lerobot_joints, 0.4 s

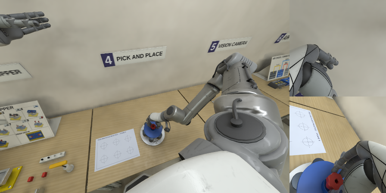R joints 63 78 -127 131 -27 -37 107, 390 -261 118, -2 1 -100, 85 52 -1, 32, tips 14 25 134, 27 73 136, 6 74 135, -11 47 60. L joints 58 47 -20 109 76 -37 99, 694 77 713, -6 -99 9, -100 7 1, 104, tips 9 10 133, 25 -112 135, 7 -113 135, -11 -113 131. Torso joints 902. Camera 125 -40 763, 61 -35 -71, -49 -87 0
{"right_j1.pos": 62.6, "right_j2.pos": 78.3, "right_j3.pos": -127.5, "right_j4.pos": 130.7, "right_j5.pos": -26.6, "right_j6.pos": -37.0, "right_j7.pos": 107.2, "right_grip.pos": 31, "right_thumb_x.pos": 14.4, "right_thumb_y.pos": 25.0, "right_thumb_z.pos": 133.9, "right_index_x.pos": 26.9, "right_index_y.pos": 72.7, "right_index_z.pos": 135.6, "right_middle_x.pos": 6.3, "right_middle_y.pos": 73.9, "right_middle_z.pos": 134.7, "right_ring_x.pos": -11.1, "right_ring_y.pos": 46.9, "right_ring_z.pos": 60.0, "left_j1.pos": 57.6, "left_j2.pos": 46.9, "left_j3.pos": -19.8, "left_j4.pos": 109.0, "left_j5.pos": 76.4, "left_j6.pos": -36.9, "left_j7.pos": 98.6, "left_grip.pos": 100, "left_thumb_x.pos": 8.8, "left_thumb_y.pos": 9.9, "left_thumb_z.pos": 133.1, "left_index_x.pos": 24.9, "left_index_y.pos": -112.5, "left_index_z.pos": 134.8, "left_middle_x.pos": 6.5, "left_middle_y.pos": -112.5, "left_middle_z.pos": 135.3, "left_ring_x.pos": -11.4, "left_ring_y.pos": -113.2, "left_ring_z.pos": 131.3, "t1.pos": 901.5}

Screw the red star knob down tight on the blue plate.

{"right_j1.pos": 53.7, "right_j2.pos": 66.1, "right_j3.pos": -118.6, "right_j4.pos": 141.2, "right_j5.pos": -4.6, "right_j6.pos": -86.7, "right_j7.pos": 132.8, "right_grip.pos": 17, "right_thumb_x.pos": 15.5, "right_thumb_y.pos": 48.0, "right_thumb_z.pos": 127.8, "right_index_x.pos": 24.0, "right_index_y.pos": 60.4, "right_index_z.pos": 131.6, "right_middle_x.pos": 6.3, "right_middle_y.pos": 65.9, "right_middle_z.pos": 132.7, "right_ring_x.pos": -11.1, "right_ring_y.pos": 46.3, "right_ring_z.pos": 60.4, "left_j1.pos": 57.7, "left_j2.pos": 46.9, "left_j3.pos": -19.9, "left_j4.pos": 109.0, "left_j5.pos": 76.3, "left_j6.pos": -37.0, "left_j7.pos": 98.8, "left_grip.pos": 100, "left_thumb_x.pos": 8.8, "left_thumb_y.pos": 9.9, "left_thumb_z.pos": 133.1, "left_index_x.pos": 24.9, "left_index_y.pos": -112.5, "left_index_z.pos": 134.8, "left_middle_x.pos": 6.5, "left_middle_y.pos": -112.5, "left_middle_z.pos": 135.3, "left_ring_x.pos": -11.4, "left_ring_y.pos": -113.2, "left_ring_z.pos": 131.3, "t1.pos": 900.1}
